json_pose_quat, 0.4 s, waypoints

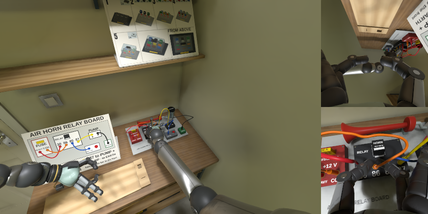R 748 -56 66, 75 7 -66, 13 -99 3, 3, tips 0 -11 143, 23 95 136, 0 10 146, -23 93 137. L 449 217 187, 20 -72 -67, 97 26 1, 21, tips 0 20 129, 23 -103 129, 0 -19 130, -23 -103 129. Base. Camera 139 -13 792, 75 -14 -64, -18 -98 0
{"right": {"position": [0.748, -0.056, 0.066], "rotation": [0.011, -0.909, -0.065, -0.412], "gripper": 0.003, "thumb": [0.000, -0.011, 0.143], "index": [0.023, 0.095, 0.136], "middle": [0.000, 0.010, 0.146], "ring": [-0.023, 0.093, 0.137]}, "left": {"position": [0.449, 0.217, 0.187], "rotation": [0.326, 0.556, 0.724, -0.245], "gripper": 0.021, "thumb": [0.000, 0.020, 0.129], "index": [0.023, -0.103, 0.129], "middle": [0.000, -0.019, 0.130], "ring": [-0.023, -0.103, 0.129]}, "base": [0.000, 0.000, 0.000]}

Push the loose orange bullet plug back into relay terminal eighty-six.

{"right": {"position": [0.745, -0.055, 0.066], "gripper": 0.020, "thumb": [0.000, -0.020, 0.145], "index": [0.023, 0.103, 0.129], "middle": [0.000, 0.018, 0.146], "ring": [-0.023, 0.100, 0.132]}, "left": {"middle": [0.000, -0.019, 0.131]}}
